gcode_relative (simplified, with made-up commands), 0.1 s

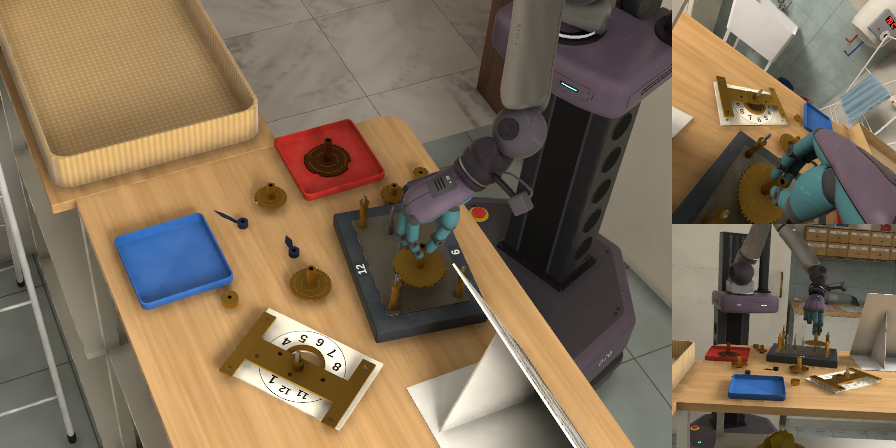R 585 146 110, 5 -4 -100, 87 -49 7, 4, tips 15 33 124, 24 53 125, 6 52 125, -10 43 56, -22 42 50. Camera 1488 802 1363, -50 -46 -74, -71 70 4

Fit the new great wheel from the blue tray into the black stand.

G91 G1 X0.0 Y0.0 Z-2.9 A0.0 B0.0 C0.0 S0.0
